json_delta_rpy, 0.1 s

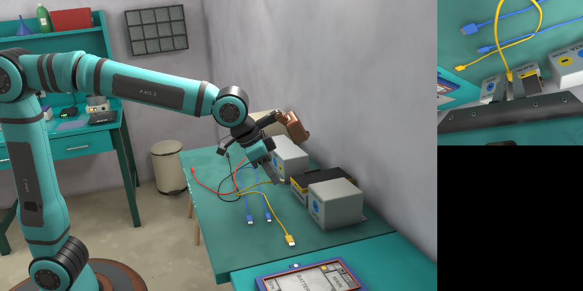R 708 -216 89, 42 -11 -90, 24 97 0, 11. Camera 430 -987 529, 16 91 -38, 97 -22 -10

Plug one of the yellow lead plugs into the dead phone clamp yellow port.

{"arm": {"position": {"x": 7.0, "y": 2.5, "z": -9.9}, "rotation": {"roll": -0.4, "pitch": -0.2, "yaw": 2.3}, "grip": 0.00}}
